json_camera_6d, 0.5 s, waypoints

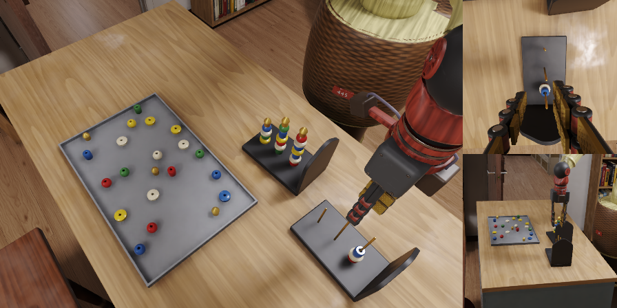R 210 83 493, 0 55 83, 79 -51 34, 35. Base. Camera 668, 0 -55 -83
{"arm": {"position": [0.210, 0.083, 0.493], "rotation": [-0.616, -0.654, 0.438, 0.788, -0.514, 0.340], "gripper": 0.035}, "base": [0.000, 0.000, 0.000]}

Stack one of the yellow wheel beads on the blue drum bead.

{"arm": {"position": [0.053, -0.001, 0.589], "rotation": [-0.685, -0.607, 0.402, 0.728, -0.573, 0.377], "gripper": 0.043}, "base": [0.000, 0.000, 0.000]}
